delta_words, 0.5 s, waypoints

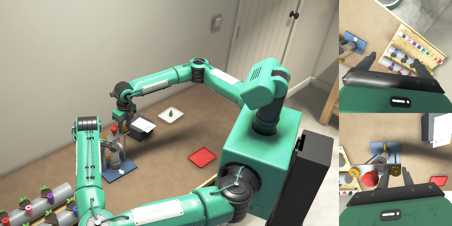R -132 1115 1305, 1 100 1, 63 -1 78, 37. L -213 996 916, 0 100 0, -41 0 -91, 110. Base. Camera 1346, 4 61 79, 100 -7 0

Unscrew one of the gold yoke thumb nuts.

R left 1 tipaway 1 cw 60 L right 0 tipaway 0 B500500500
